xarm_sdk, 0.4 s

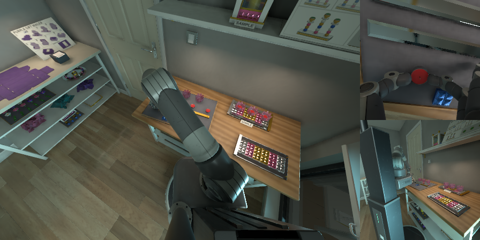R 615 324 22, -1 -5 -100, -22 -97 5, 31, tips 0 -29 157, 30 120 161, 0 25 159, -30 121 160. Camera 9 157 823, 53 0 -85, 1 -100 0
arm.set_servo_cartesian([614.6, 324.4, 22.1, 177.1, 0.0, -13.0])
arm.set_gripper_position(171)
arm.move_thumb(0.0, -29.0, 157.4)
arm.move_index(30.3, 119.8, 161.4)
arm.move_middle(0.0, 24.9, 159.1)
arm.move_ring(-30.3, 121.2, 160.1)

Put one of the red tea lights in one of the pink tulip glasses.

arm.set_servo_cartesian([614.6, 324.6, 26.8, 177.1, 0.0, -13.0])
arm.set_gripper_position(82)
arm.move_thumb(0.0, -25.7, 156.4)
arm.move_index(30.3, 113.5, 165.8)
arm.move_middle(0.0, 21.1, 158.3)
arm.move_ring(-30.3, 113.6, 166.3)
